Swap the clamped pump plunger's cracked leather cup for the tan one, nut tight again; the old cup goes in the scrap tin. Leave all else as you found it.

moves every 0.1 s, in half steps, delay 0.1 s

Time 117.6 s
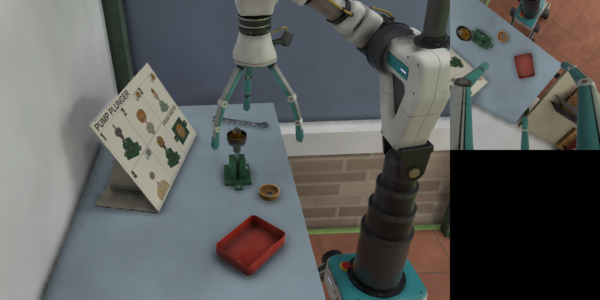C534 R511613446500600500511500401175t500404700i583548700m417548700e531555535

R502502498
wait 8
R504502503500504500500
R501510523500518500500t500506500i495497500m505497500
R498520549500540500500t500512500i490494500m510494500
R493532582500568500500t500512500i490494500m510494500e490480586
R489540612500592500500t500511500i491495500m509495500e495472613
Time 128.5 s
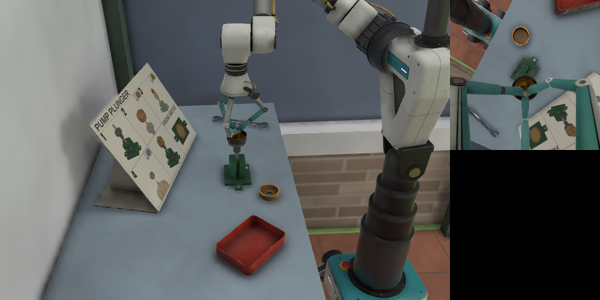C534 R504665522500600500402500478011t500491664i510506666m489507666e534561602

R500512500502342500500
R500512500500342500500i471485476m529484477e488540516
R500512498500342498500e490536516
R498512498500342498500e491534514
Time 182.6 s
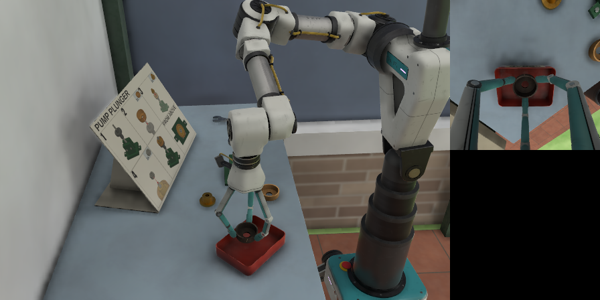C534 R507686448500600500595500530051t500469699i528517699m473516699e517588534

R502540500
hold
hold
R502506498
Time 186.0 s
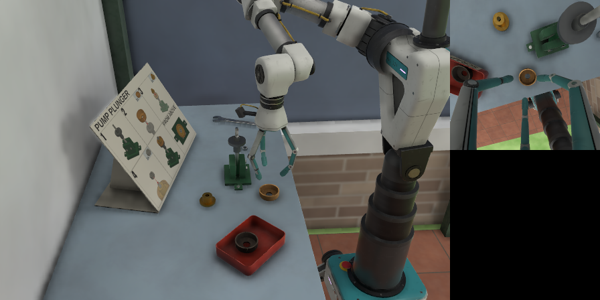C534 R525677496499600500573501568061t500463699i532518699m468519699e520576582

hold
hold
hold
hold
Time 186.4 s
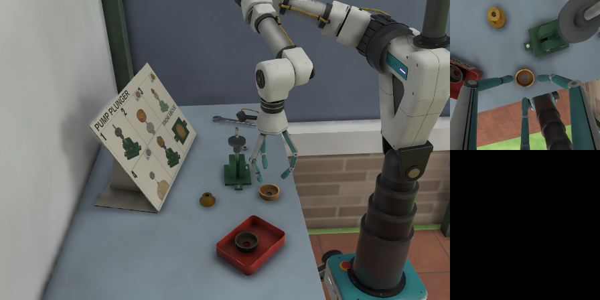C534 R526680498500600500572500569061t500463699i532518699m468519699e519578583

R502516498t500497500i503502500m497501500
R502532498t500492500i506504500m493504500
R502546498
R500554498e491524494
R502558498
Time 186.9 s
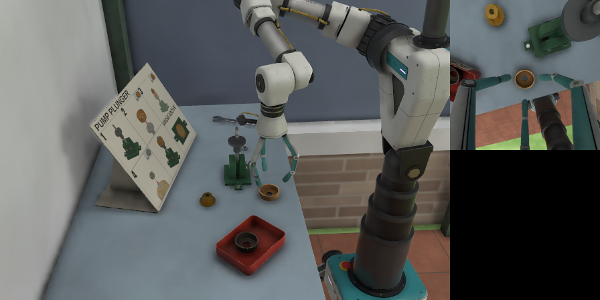C534 R526684498500600500572500569074t500457699i537522699m463522699e518581583

R502560498
R502554498
R502544498
R502528498
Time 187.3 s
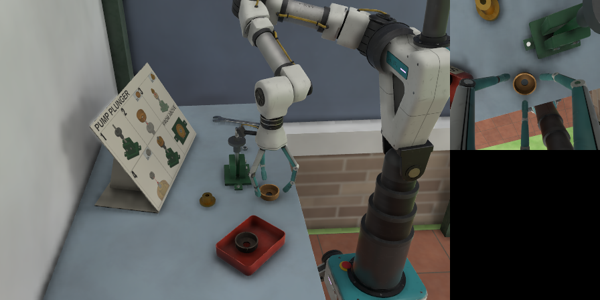C534 R526693498500600501572499569076t500456699i538522699m461522699e516586581

R502516498
hold
hold
hold
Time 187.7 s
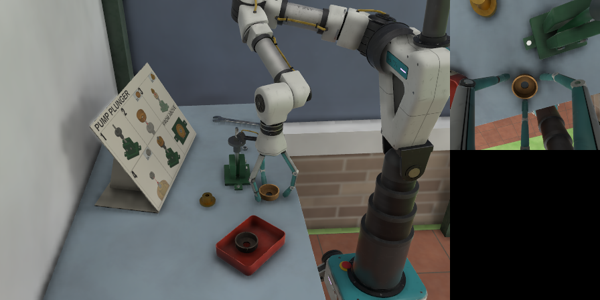C534 R526696498500600500572500569076t500456699i538522699m461522699e516588581

Rt500503500i498498500m502499500
Rt500505500i496497500m504497500
hold
Rt500504500i496498500m504498500
Rt500504500i496498500m504498500
Rt500504500i496498500m504498500
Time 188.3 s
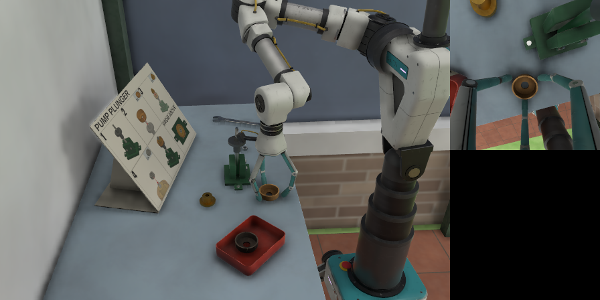C534 R526697498500600500572500569066t500461699i534519699m465520699e516588581

Rt500504500i496498500m504498500
Rt500504500i496498500m504498500
Rt500504500i496498500m504498500
Rt500504500i496497500m504497500
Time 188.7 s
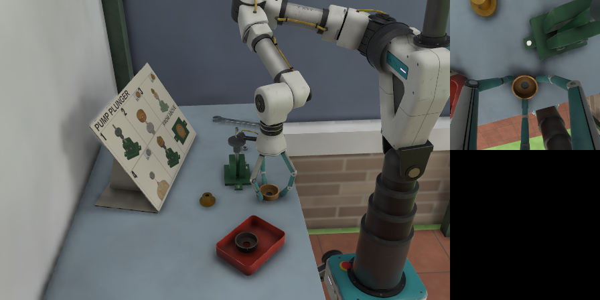C534 R526696498500600500572500569056t500466699i529517700m470517700e516588581

Rt500502500i496498499m504498499
Rt500506499i491495498m509495498
R502498498t500509498i487493497m513493497
R502478498i488493497
R502450498
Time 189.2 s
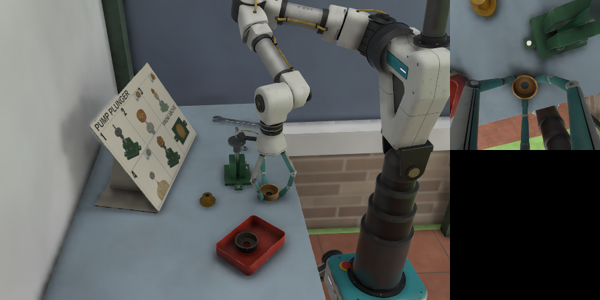C534 R526696498500600500572500569052t500468699i528516699m472516699e516588581

R502412498
R502384498e528424522
R502364498e534416523
R502356498e538416524
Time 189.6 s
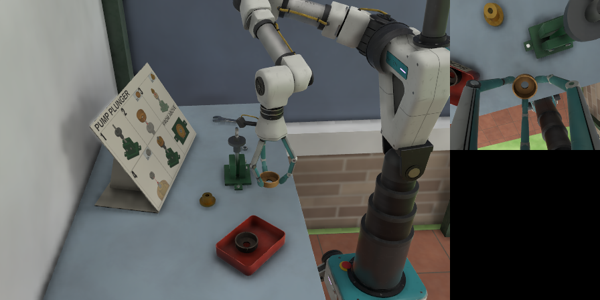C534 R525682498500600500572500569052t500468699i528516699m472516699e518581583

R497354504e540424533
R489358514e542434543
R468376538e542454562
R444400562e540476574
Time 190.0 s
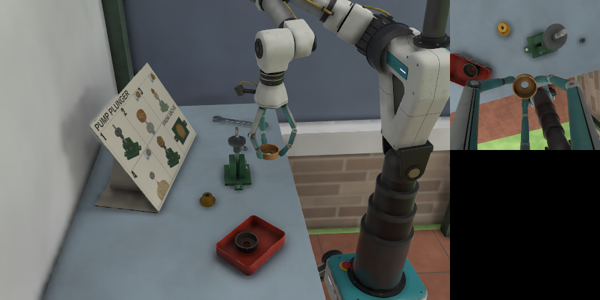C534 R524659499500600500572500569051t500468699i528516699m472516699e524568587

R424436582e535500585
R413466592e531516586
R416488589e525526577
R428502579e519528563
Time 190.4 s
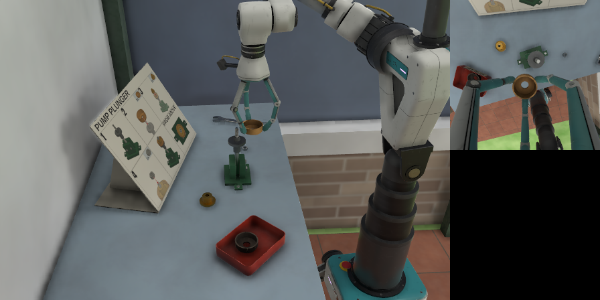C534 R512649512500600500572500569051t500468699i528516699m472516699e530566599

R449516557m511492497e511526543
R468526534e506522530
R485524515
R495516505
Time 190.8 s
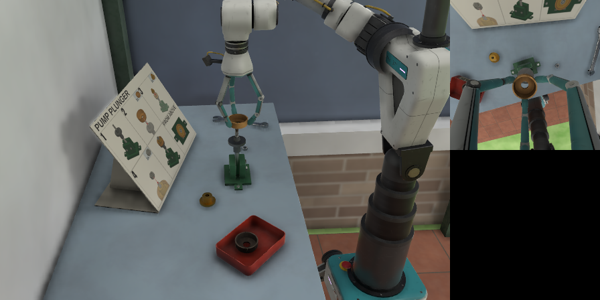C534 R504651521500600500572500569051t500468699i527516699m472516699e532571607

hold
hold
hold
R502512498
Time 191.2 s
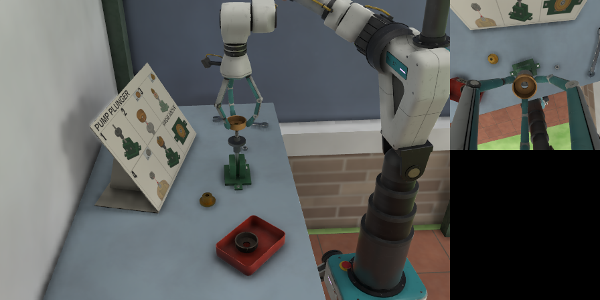C534 R503652522500600500572500569051t500468699i527516699m472516699e532571608

R502522498
R502534498
R502540498
R502538498
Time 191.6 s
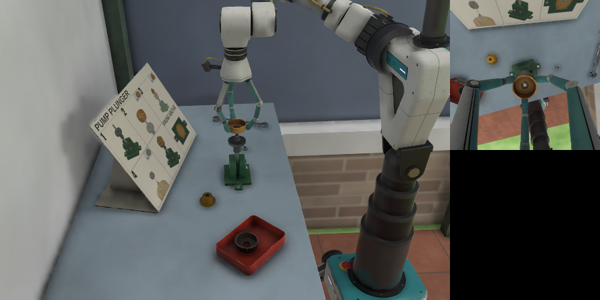C534 R503656522500600500572500569051t500468699i527516699m472516699e531573608

R502532498
R502522498
hold
R502506498
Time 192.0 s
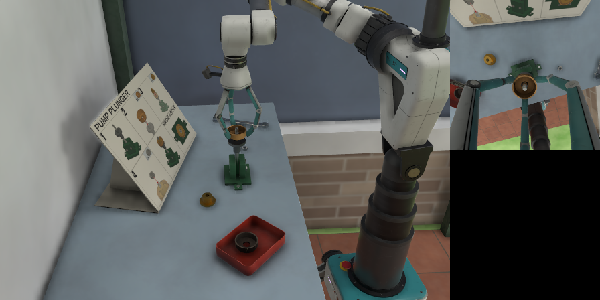C534 R503660522500600500572500569051t500468699i527516699m472516699e530576608

Ri488495497m512494497
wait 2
R502502498
R502506498
R502510498
R502512498
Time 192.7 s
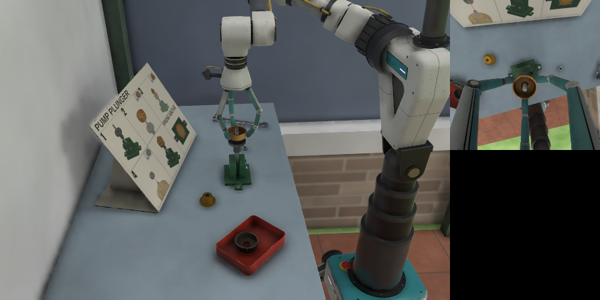C534 R503661522500600500572500569051t500468699i527516699m472516699e530576608

R503514496e502498502
R503514496e502498502
R503514496e501502504
R502514498
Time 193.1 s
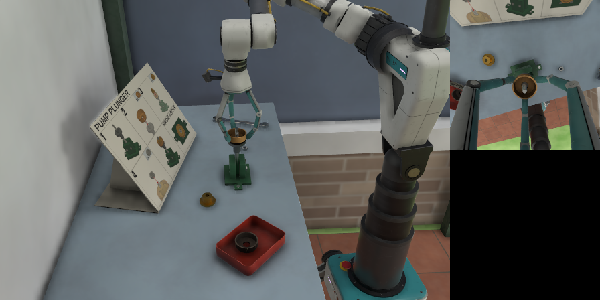C534 R503663522500600500572500569051t500468699i527516699m472516699e530576608

R502512498
hold
hold
Rt500507499i490494498
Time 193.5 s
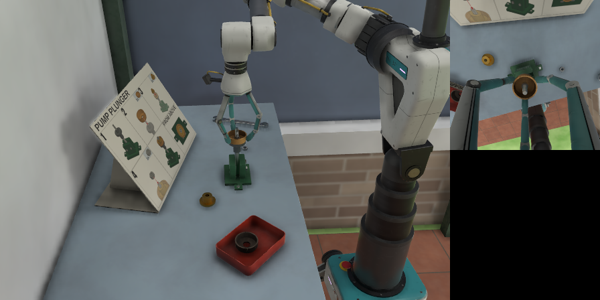C534 R503664522500600500572500569051t500468699i527516699m472516699e530577608

Rt500497502i499499501m502499501
Rt500476505i519511505m486508504
Rt500455504i543525504m460523504
Rt500448499i551530499m453527500
Rm466520497
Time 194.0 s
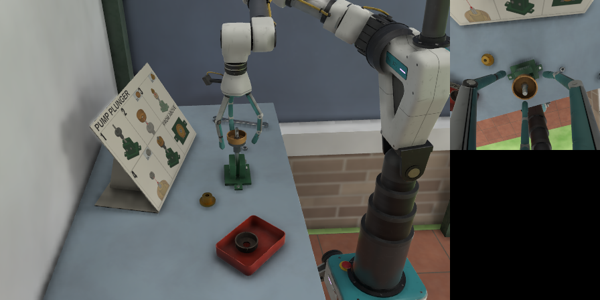C534 R503665522500600500572500569117t500433704i557533705m446531705e530577608

Rt500479496i517510495m480512495
Ri506503498
hold
R502498498t500503500i498498500m502499500
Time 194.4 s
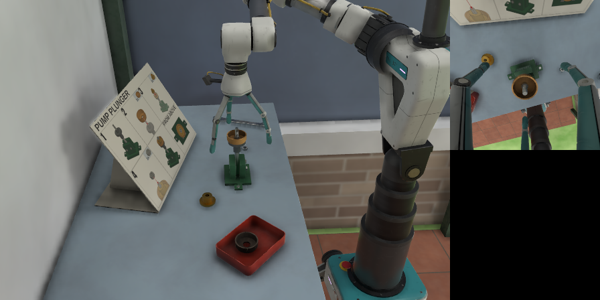C534 R503665522500600500572500569175t500404699i583548700m418548699e530577608

R502478498t500510500i492495500m508495500
R502454498t500512500i490494500m511494500
R499434494t500511500i490495500m510494500
R493426484t500512500i490494500m510494500e511464494
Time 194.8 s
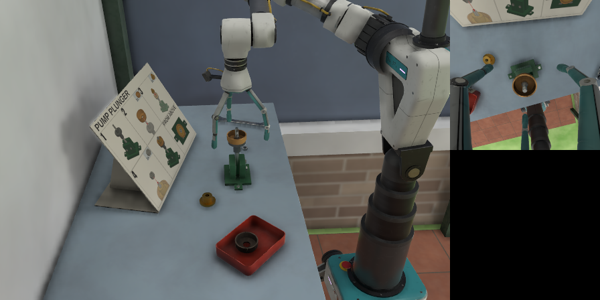C534 R503661522500600500572500569157t500415700i574543700m427542700e530576608

R479440463t500512500i490494500m510494500e495468466
R462460439t500511500i490494500m510494500e479476443
R445482413500500500500t500512500i490494500m510494500e463490415
R432496396t500512500i490494500m510494500e456498397
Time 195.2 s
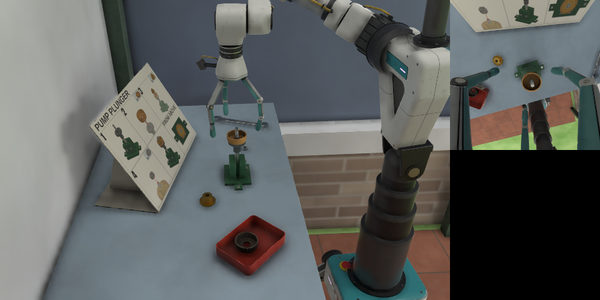C534 R499651516500600500572500569128t500430700i562535700m440535700e530571603

R426514386t500511500i490494500m510494500e452512386
R427534389t500512500i490494500m510494500e454524386
R438566403t500512500i490494500m510494500e459538402
R450596424t500512500i490494500m510494500e463552421
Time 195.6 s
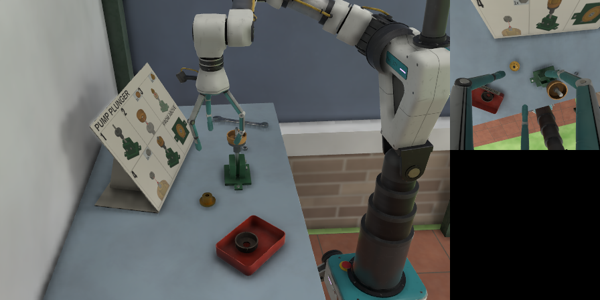C534 R487654499501600500572499569098t500445700i549528700m452528700e522572585

R469620453t500512495i490494500m510494497e470560449
R483634474t500512485i489494491m510494488e474566470
R496632489t500512475i489494481m510494479
R501622496t500512474i490494470m511494472
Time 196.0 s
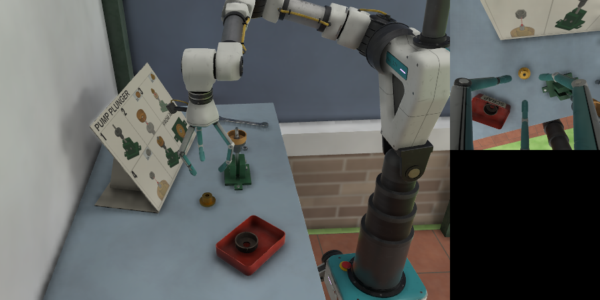C534 R482672491501600501572499569065t500462689i534519695m467519692e516581575

R502598498t500504487i492495477m508496480
R502574498t500503493i498499487m502499489
R502544498t500499500i501501501m498501501
Rt500504496i497499498m502498498
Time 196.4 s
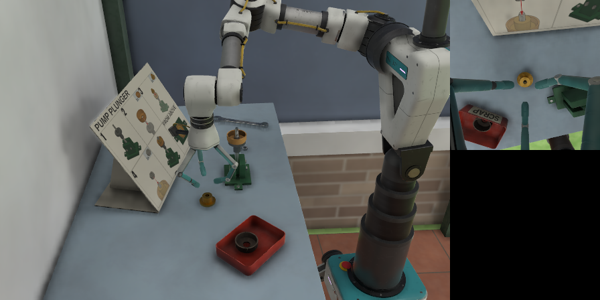C534 R481687491500600500572500569045t500470669i525514668m475514668e514590574

Rt500500499i498499499m502499500
Rt500499500i499500499m501500499
R502502498t500500501i501500500m500501500
Rt500501500i500500499
R502504498t500502499i499500499
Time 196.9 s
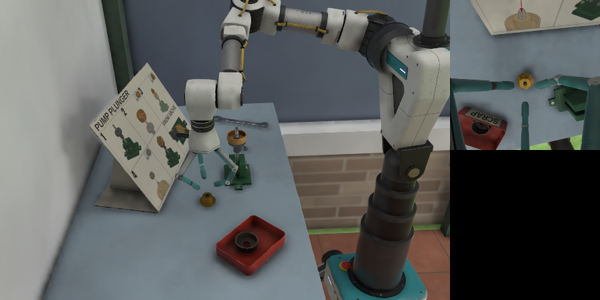C534 R481689491500600500572500569044t500471668i524514668m476514668e514591573

R502518498e499502496
R502534498
R502548498
R502556498
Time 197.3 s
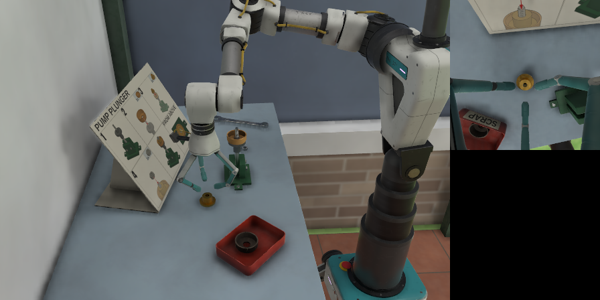C534 R481692491500600500572500569042t500473667i523514667m477514667e514592573

R502554498
R502546498
R502530498
R502516498
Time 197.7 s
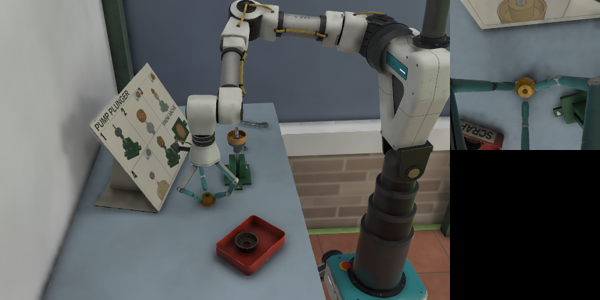C534 R482699491500600500572500569042t500473667i523514667m477514667e513597572

hold
hold
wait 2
Rt500505500i496497500m504497500
hold
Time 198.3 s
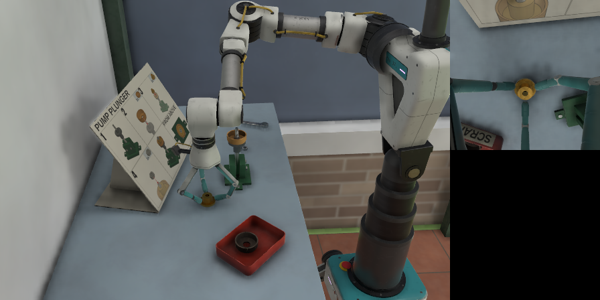C534 R482701491500600500572500569042t500473667i523514667m477514667e513598572

Rt500505500m504497500
Rt500505500i496498500m504497500
Rt500505500i496498500m504498500
Rt500505500m504498500
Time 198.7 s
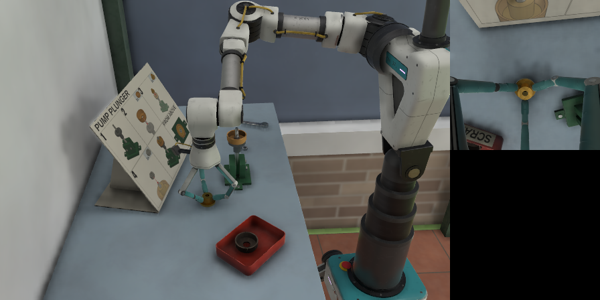C534 R482701491500600500572500569031t500479667i519511667m481511667e513598572

Rt500501500i496498500m504498500
Rt500501499i499499499m501499499
Rt500503498i497498498m504498498
Rt500506496i494496496m506496496
R502490498t500506497
R502470498
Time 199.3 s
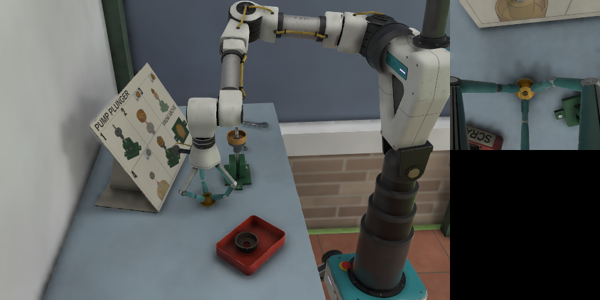C534 R482701491500600500572500569024t500482667i516509667m484509667e513598572

R502438498m506496497e505464505
R502408498e509444506
R502382498e512434509
R502370498
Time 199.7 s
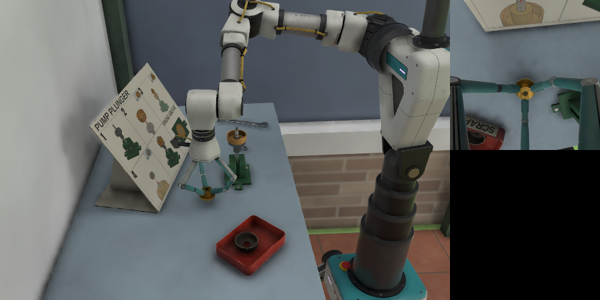C534 R482696491500600500572500569023t500483667i516509666m485509667e513593573

R506364501e518430512
R509364506e521430517
R518370520e524434530
R532382541e530440553
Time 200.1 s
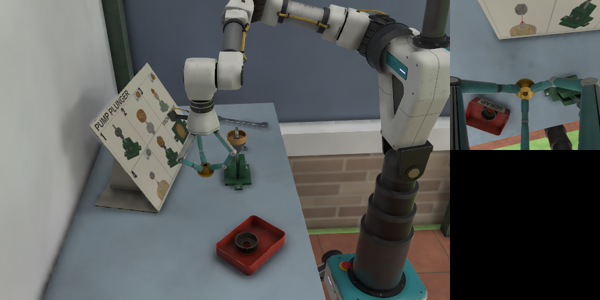C534 R482673491500600500572500569023t500483667i516509666m485509667e516582575

R550406566e535450577
R564436587e540460594
R573462599
R576482604
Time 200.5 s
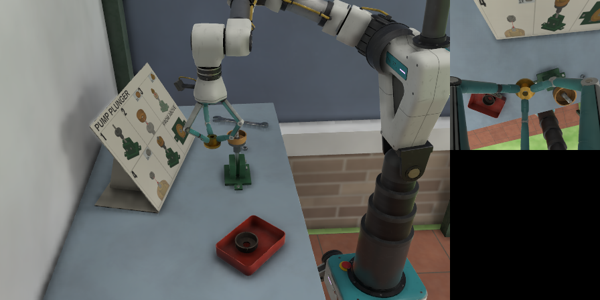C534 R488657500499600500572501569023t500483667i516509666m485509667e521573586

R572494597
R562502582
R548510563e533504566
R535522540
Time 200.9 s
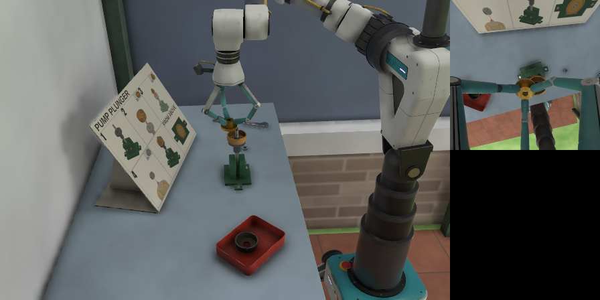C534 R499654516499600499572501569023t500483667i516509666m485509667e529573603

R520524521
hold
hold
hold
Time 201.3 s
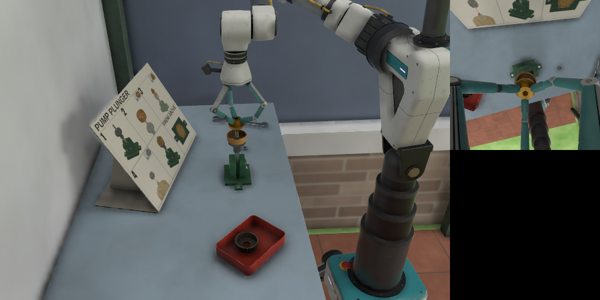C534 R503657521500600500572500569023t500483667i516509666m485509667e531574608

hold
R502502498
R502506498
R502510498
R504514499
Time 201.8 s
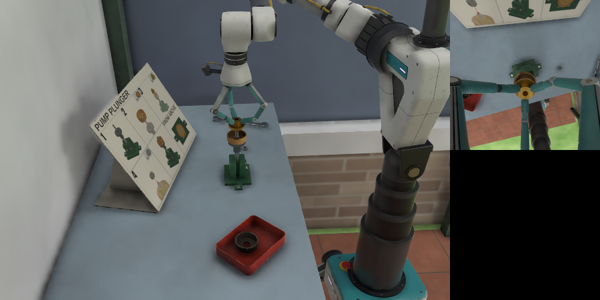C534 R503658522500600500572500569023t500483667i516509666m485509667e531574608

R504514499
R502516498
R502516498
R502516498
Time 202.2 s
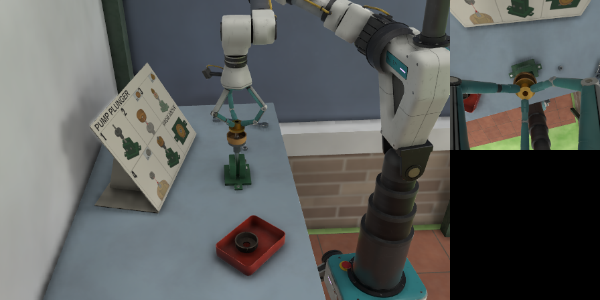C534 R504660522500600500572500569023t500483667i516509666m485509667e530575608

R502514498
R502514498
R502514498
R502516498
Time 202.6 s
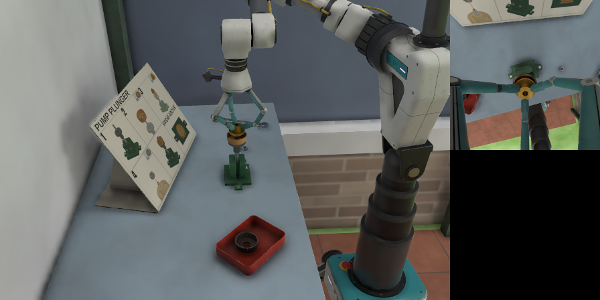C534 R503662522500600500572500569023t500483667i516509666m485509667e530576608

R502516498t500504499i494496497m507497496
R502516498
R502516498
R502516498
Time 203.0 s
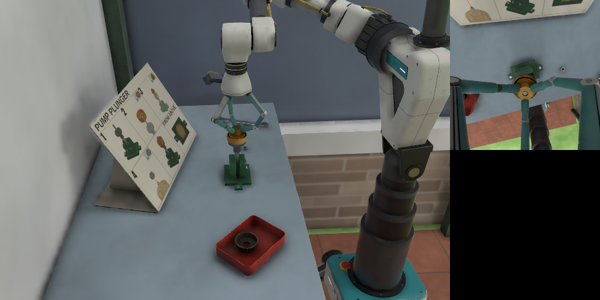C534 R503665522500600500572500569023t500483667i516509666m485509667e529578608

R502514498e500502500
R502514498
R502514498
hold
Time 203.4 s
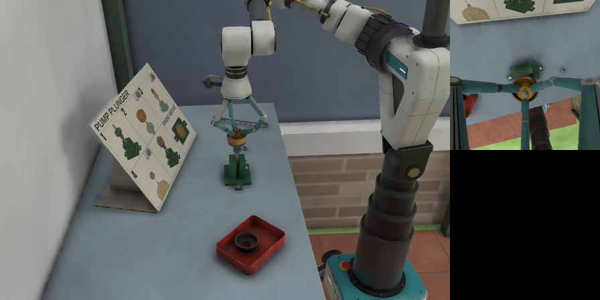C534 R503667522500600500572500569023t500482667i516509666m485509667e529578608

hold
hold
R502500498t500505498i493497498m505496498
hold
hold
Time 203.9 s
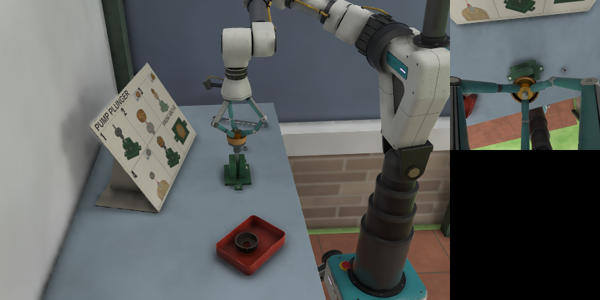C534 R503668522500600500572500569023t500483667i516509666m485509666e529579608

hold
R502500498
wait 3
Ri495496497m506497497
R502504498t500502499i497498499m503498499
